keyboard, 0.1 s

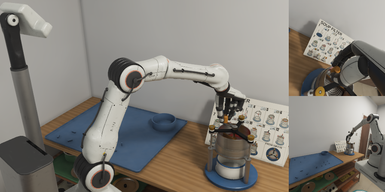R 343 744 1319, -1 100 1, 70 0 71, 20, tips 23 45 177, 33 86 178, 9 88 177, -14 61 79, -32 60 72. Base. Camera 1036, -2 42 91, 100 4 0

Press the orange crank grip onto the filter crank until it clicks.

> d8 w2 x2
